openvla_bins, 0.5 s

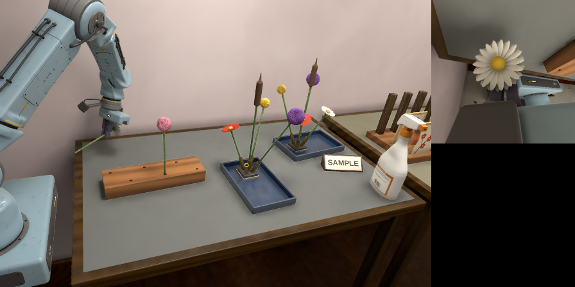R -372 -35 1097, -25 94 23, 82 34 -46, 5. Base. Camera 628, 7 -86 -50

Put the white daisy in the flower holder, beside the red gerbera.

163 117 77 152 154 97 22 128 128 128
